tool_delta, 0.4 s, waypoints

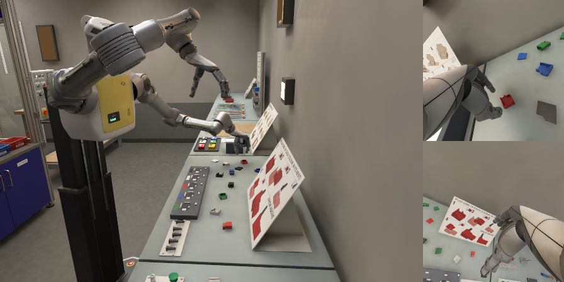R -14 139 1016, 0 100 0, 95 0 -32, 104, tips 9 -10 133, 25 112 135, 7 113 135, -11 113 131. L 166 556 1556, 3 100 1, -95 4 -30, 24, tips 14 -22 134, 16 -79 136, 7 -47 80, -10 -44 71. Base. Camera 1475, -1 30 95, 100 3 0

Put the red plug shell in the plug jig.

R499504502500500500500 L500501509500500501501t500501500i500500500m500500500r500500499
